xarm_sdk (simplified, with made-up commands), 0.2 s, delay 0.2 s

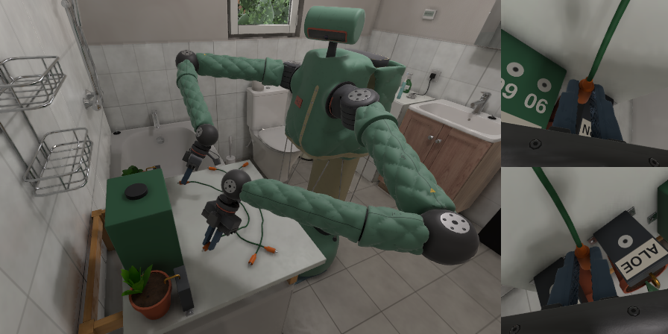R 743 74 885, 55 14 -82, 24 92 32, 14. L 735 410 886, 49 15 -86, -44 89 -10, 14. Base. Camera 827 881 1511, -35 -74 -58, -91 40 3
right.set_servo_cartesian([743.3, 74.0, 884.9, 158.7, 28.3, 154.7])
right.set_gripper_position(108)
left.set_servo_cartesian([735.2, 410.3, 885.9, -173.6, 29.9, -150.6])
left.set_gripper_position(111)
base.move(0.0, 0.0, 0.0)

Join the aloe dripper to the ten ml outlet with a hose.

right.set_servo_cartesian([753.3, 117.2, 884.5, 149.2, 26.8, 161.1])
right.set_gripper_position(0)
left.set_servo_cartesian([749.0, 291.9, 882.9, -161.3, 28.9, -163.6])
left.set_gripper_position(0)
base.move(0.0, 0.2, 0.0)
